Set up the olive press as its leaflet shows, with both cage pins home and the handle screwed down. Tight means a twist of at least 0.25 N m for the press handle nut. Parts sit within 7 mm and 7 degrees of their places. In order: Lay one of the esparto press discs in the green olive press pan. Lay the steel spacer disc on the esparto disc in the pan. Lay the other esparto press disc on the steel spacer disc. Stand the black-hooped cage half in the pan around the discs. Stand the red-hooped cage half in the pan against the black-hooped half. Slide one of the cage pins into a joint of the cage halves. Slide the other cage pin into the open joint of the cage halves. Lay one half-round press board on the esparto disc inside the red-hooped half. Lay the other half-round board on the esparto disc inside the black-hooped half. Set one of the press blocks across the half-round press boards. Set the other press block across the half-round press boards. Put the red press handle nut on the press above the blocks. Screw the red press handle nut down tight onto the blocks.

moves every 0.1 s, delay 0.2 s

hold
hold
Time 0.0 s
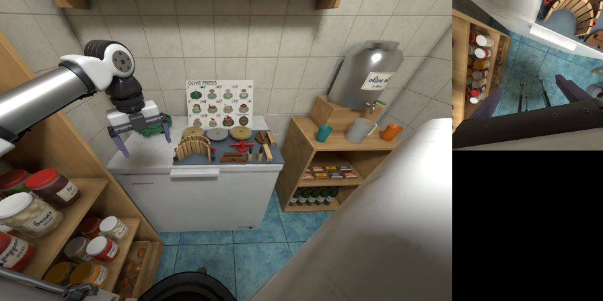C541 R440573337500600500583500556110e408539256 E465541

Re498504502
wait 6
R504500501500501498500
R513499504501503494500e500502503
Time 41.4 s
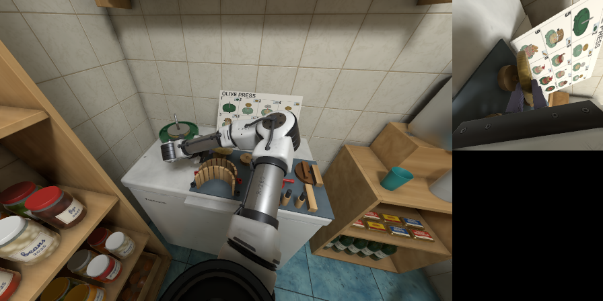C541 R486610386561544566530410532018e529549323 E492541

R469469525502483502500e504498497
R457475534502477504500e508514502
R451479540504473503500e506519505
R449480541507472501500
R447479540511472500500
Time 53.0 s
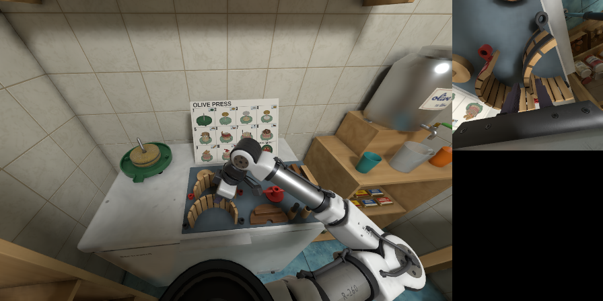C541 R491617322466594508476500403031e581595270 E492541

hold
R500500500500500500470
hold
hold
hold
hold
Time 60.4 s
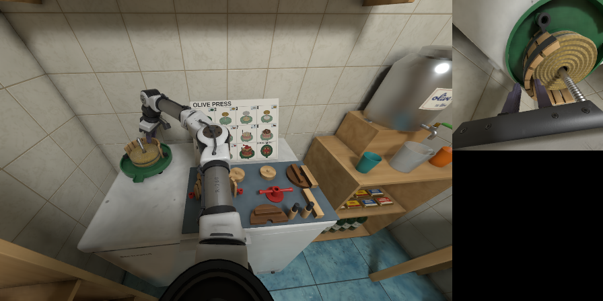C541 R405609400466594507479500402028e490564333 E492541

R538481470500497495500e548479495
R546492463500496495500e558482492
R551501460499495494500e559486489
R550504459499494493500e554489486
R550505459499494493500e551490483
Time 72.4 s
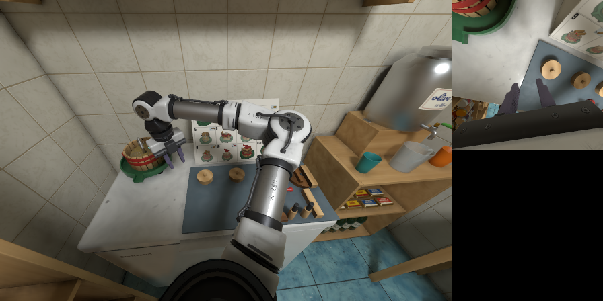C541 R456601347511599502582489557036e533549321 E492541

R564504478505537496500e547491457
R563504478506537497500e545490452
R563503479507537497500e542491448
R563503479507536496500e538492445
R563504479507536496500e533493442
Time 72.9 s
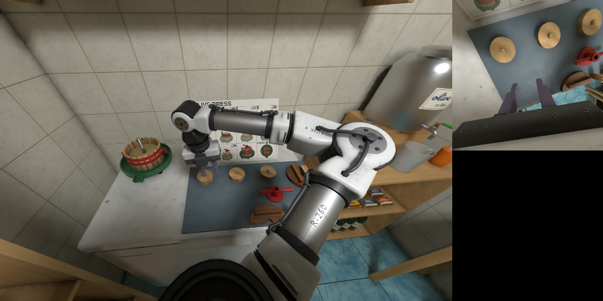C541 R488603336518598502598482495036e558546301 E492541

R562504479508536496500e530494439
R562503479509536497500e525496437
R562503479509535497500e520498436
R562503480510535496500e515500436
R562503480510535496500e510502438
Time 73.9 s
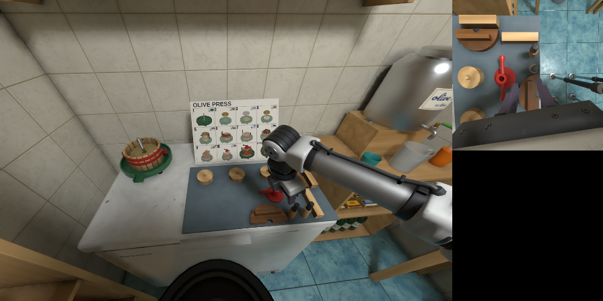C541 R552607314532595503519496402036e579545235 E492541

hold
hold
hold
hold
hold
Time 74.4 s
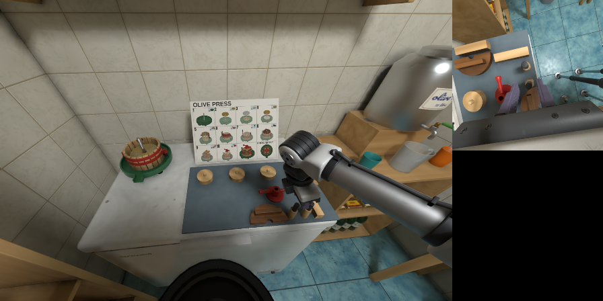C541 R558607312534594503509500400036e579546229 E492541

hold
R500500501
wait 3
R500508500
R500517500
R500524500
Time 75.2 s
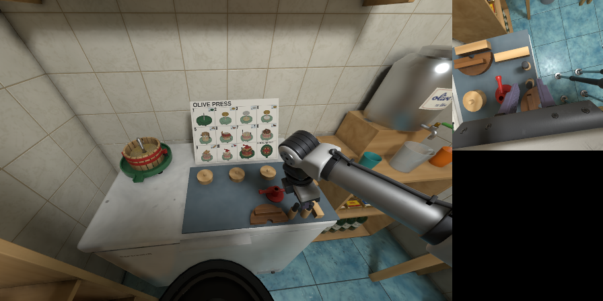C541 R558607312534594503509500400036e579546230 E492541

R500524500
R500519500
R500512500e501502503
R500506500
hold
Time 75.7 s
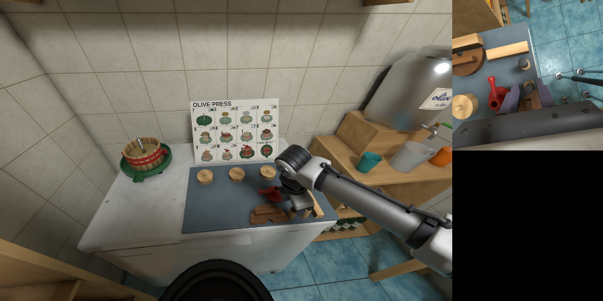C541 R558618312534594503509500400036e581551232 E492541

hold
R500500500500500501464
hold
hold
hold
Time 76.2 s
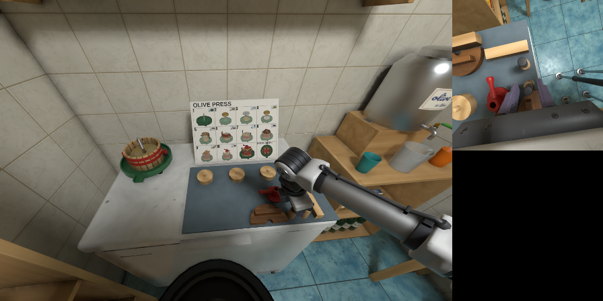C541 R558619312534594503509500400026e581551231 E492541

hold
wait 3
R500487500
R500474500
R500466500
R497466501499499500500
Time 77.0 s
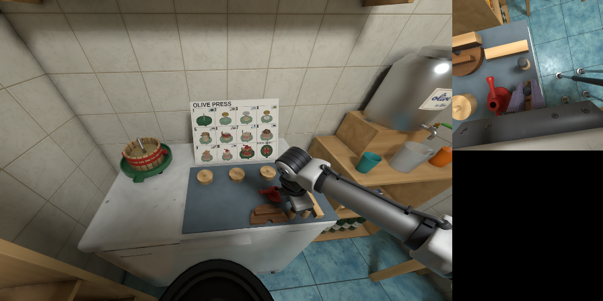C541 R558617312533594503509500400015e580550231 E492541

R484465505496493501500e499492512
R467465508494484503500e502499527
R451474512492476505500
R440485514491471506500
R435494515490469506500
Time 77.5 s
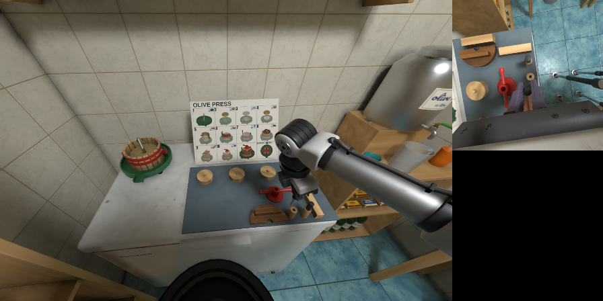C541 R549598315531595503524495403015e580546239 E492541

R434499515491468507500
R434501515492467507500e490501560
R433502515493467508500e485502561
R433502515494467508500e479503562
R433502515494467508500
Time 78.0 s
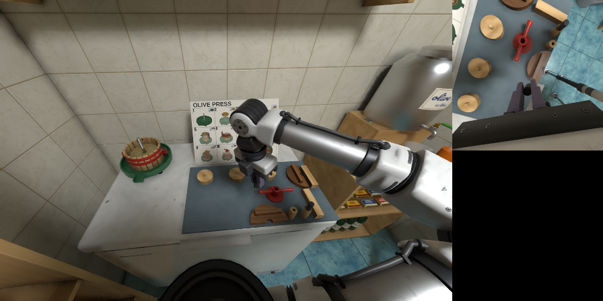C541 R520595321520598502568487427015e577545263 E492541

R434502515496467508500
R434501515497467508500
R434501515498467508500e464510553
R434501515498466507500e460506549
R434501515499466508500e457503543
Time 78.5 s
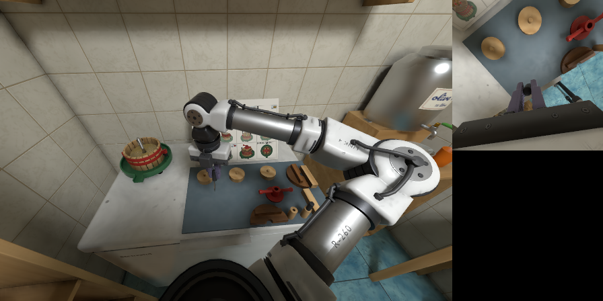C541 R486596329507600500597494478015e565549294 E492541

R434501515500467508500e456507540
R434501516502467508500e455511537
R434501516503467508500e452515535
R433501516503467509500e451516531
R434501516504467509500e451514526
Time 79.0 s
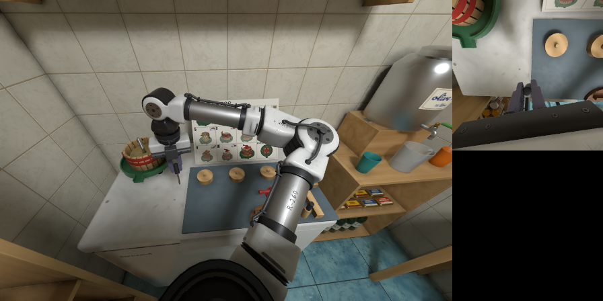C541 R449596338493600499590507542015e538554320 E492541

R434501516505467509500e449513522
R434500516506468509500e449513518
R434500516507468509500
R435500518508468508500
R436501522508469508500
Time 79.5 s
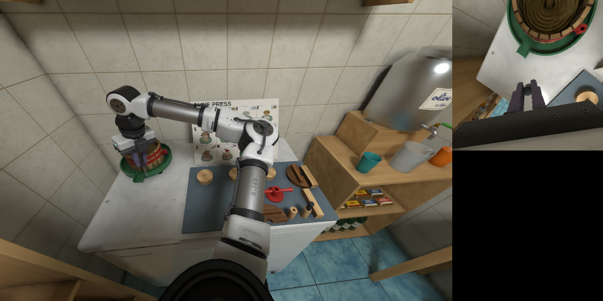C541 R419597344481598497555513582015e517559330 E492541

R439501528508471508500
R445502537508475508500
R454501546508479507500
R469501553506487505500
R483501555504494503500e459496492
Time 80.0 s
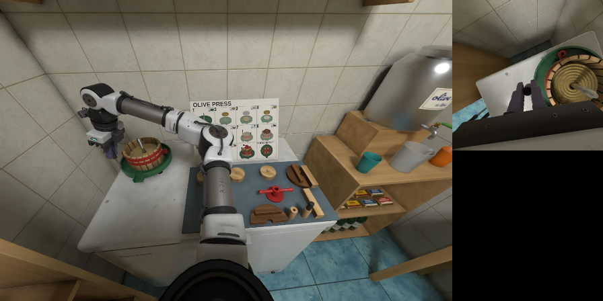C541 R387597357469595496505506600015e488566333 E492541

R493501548e467493491
R498500536
R501500520
R502500509
R502500503501500500500
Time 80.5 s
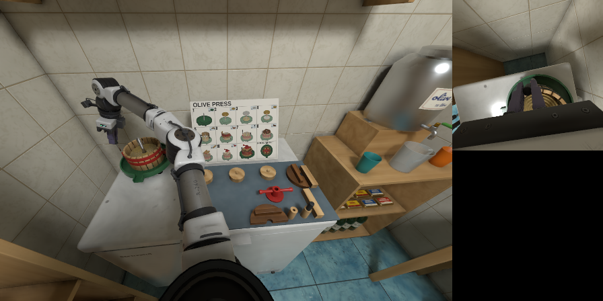C541 R377598379466594496491501600015e468565329 E492541

hold
hold
R500500500
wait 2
R499501498499500499500
R498502496
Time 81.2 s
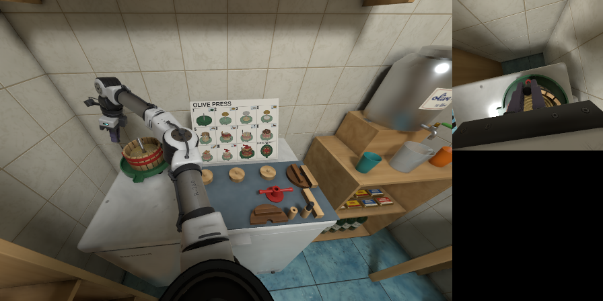C541 R378598381466594497491500600015e467565329 E492541

R498502497
R500503499
R501505500
R501508500
R500510500
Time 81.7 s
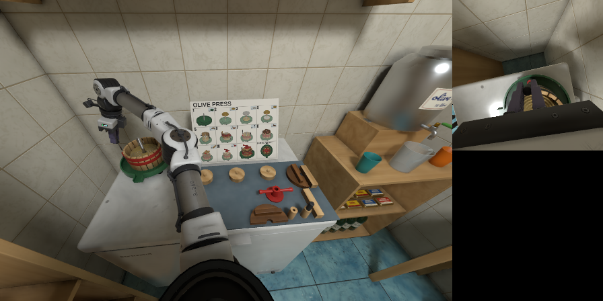C541 R377599380466594496491501600015e466566329 E492541

R500512500
R500515500
R500519500
R500520500
R500519499
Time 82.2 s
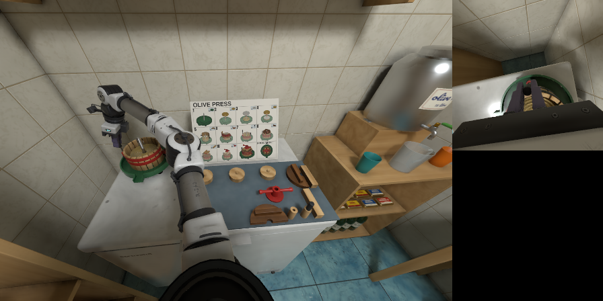C541 R377607380466594496491501600015e468570330 E492541

R500517499
R500513499
R500507500
R500504500
hold
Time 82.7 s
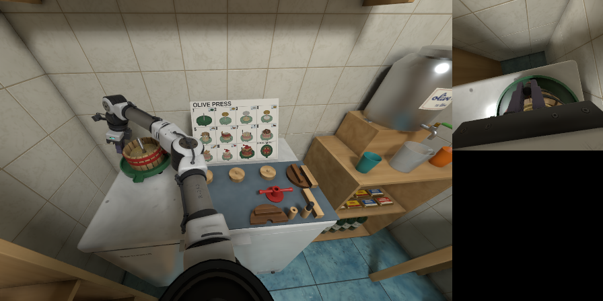C541 R377613380466594497491501600015e470574331 E492541

hold
R500504500500500500517
hold
hold
hold
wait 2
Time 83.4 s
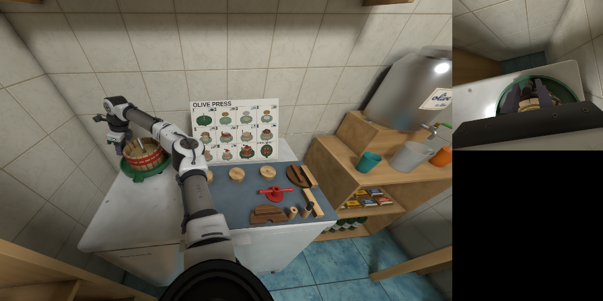C541 R377614380466594496492501600032e470575331 E492541

hold
hold
R500485500e497488499
R501469499e497479498
R510456497498504499500
R522455493496510498504
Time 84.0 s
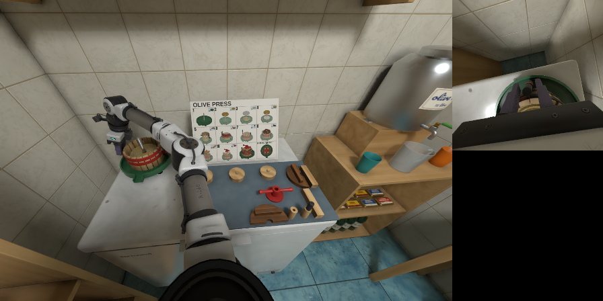C541 R377610380466594496491501600032e470570330 E492541

R539464487494518497500
R553477482493523496500e561490509
R562491480491527496500e570497507
R564499478491528496500e568500503
R564504478491528495500e564502498
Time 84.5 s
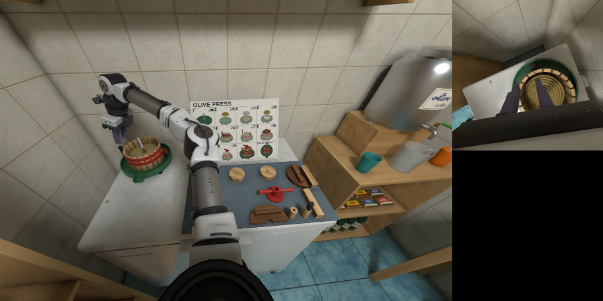C541 R394593374469595497518508598036e492564333 E492541

R564505478491528495500e562501493
R564506478491529496500e560501489
R564506478492529496500e561502484
R563506478492529496500e558500480
R563506478492529496500e556499476
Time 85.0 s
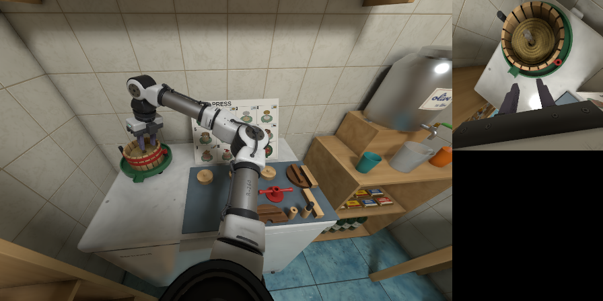C541 R427595363475597498564518575036e524565329 E492541

R564506478493529496500e554499472
R564506478493529495500e553499468
R564506478493529495500e551499464
R563506478494529496500e549497459
R563506478494529496500
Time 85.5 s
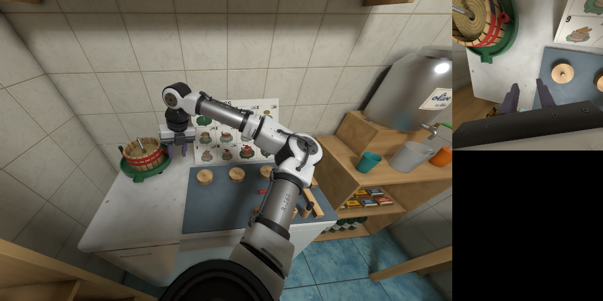C541 R455597353480598499591519537036e547564317 E492541

R564506478495529496500
R564505478495529496500
R564505478496530496500e536499445
R563505478496530496500e532497442
R563506478496530496500e527498441
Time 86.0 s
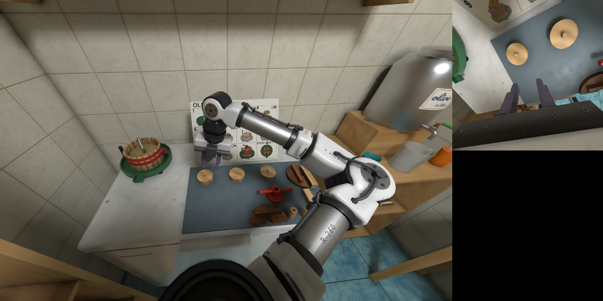C541 R487600341485599499598514486036e570564294 E492541

R563506479496529496500e522498441
R563506479497529496500e518500440
R563505478498529496500e512498441
R562505478498529496500
R562505478498529496500
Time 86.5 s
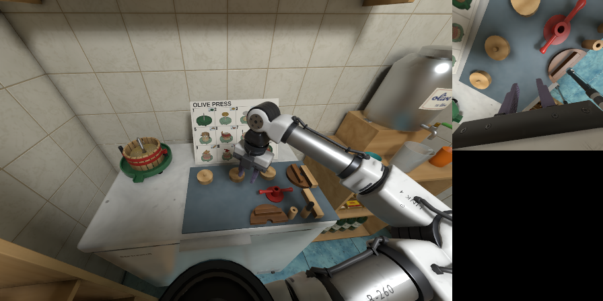C541 R523603329492600499575506434036e584564258 E492541

R562505479498529496500
R562505479499529496500e498499452
R560505480500528496500e496498456
R553504482500525497500e495498465
R543503486500520498500
